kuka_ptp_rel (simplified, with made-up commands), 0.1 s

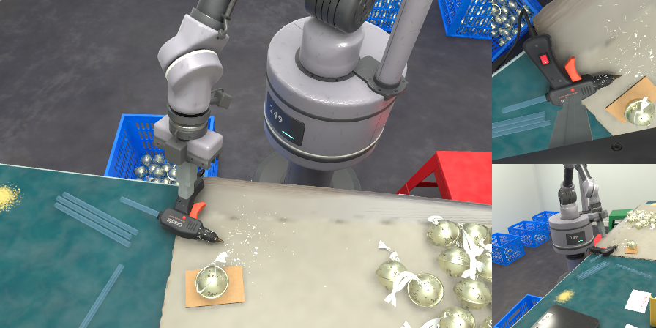R joints -11 25 113 0 31 -28, 502 107 108, 24 11 -96, -41 91 0, 0. Torso joints 32. Camera 646 492 744, -35 -47 -81, -80 60 0

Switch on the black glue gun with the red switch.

PTP_REL {A1 1.26, A2 1.05, A3 0.72, A4 0.84, A5 -1.29, A6 -1.47}
